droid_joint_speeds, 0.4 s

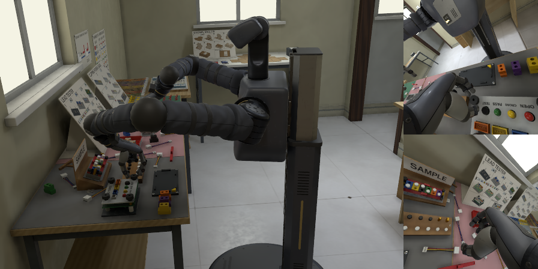R joints 103 30 -87 119 -112 100 -81, 487 -76 163, 0 0 -100, 97 -25 0, 29, tips 15 16 124, 15 78 126, 6 43 74, -10 40 66, -22 39 60. L joints 113 41 -124 90 -35 80 74, 465 194 74, 0 1 -100, 73 69 0, 28, tips 15 -25 124, 24 -68 125, 6 -68 125, -10 -40 66, -21 -39 59. Torso joints 533. Base. Camera 10 1351 659, 17 -92 -35, -99 -17 -4

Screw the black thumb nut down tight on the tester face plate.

[0.00, 0.00, 0.00, 0.00, 0.00, 0.00, 0.00, 0.69, 0.000, 0.000, 0.000, 0.000, 0.000, 0.000, 0.000, 0.000, 0.000, 0.000, 0.000, 0.000, 0.000, 0.000, 0.000, 0.25, 0.60, -0.14, 0.72, -0.49, -1.22, 1.93, 0.79, 0.000, -0.010, 0.000, 0.000, 0.011, 0.000, 0.000, 0.013, 0.000, 0.000, 0.000, 0.000, 0.000, 0.000, 0.000, -0.001, 0.000, 0.000, 0.000]
